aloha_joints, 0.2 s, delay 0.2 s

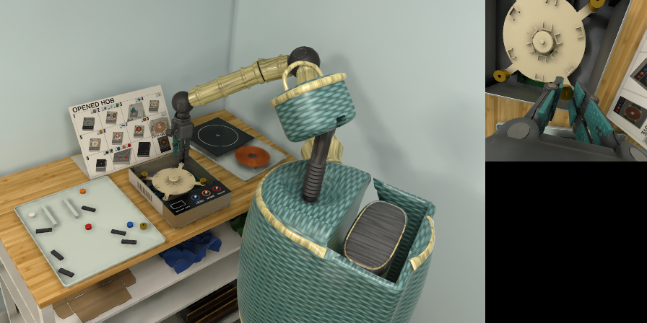R joints 130 51 30 100 -67 -61 -37, 740 -421 116, 0 1 -100, 92 -39 -1, 21. Torso joints 683. Base. Camera -215 926 1233, 37 -74 -57, -86 -50 10
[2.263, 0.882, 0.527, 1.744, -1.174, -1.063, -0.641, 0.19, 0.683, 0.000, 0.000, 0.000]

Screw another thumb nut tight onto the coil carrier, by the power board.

[2.233, 0.886, 0.520, 1.709, -1.190, -1.049, -0.751, 0.16, 0.683, 0.000, 0.000, 0.000]
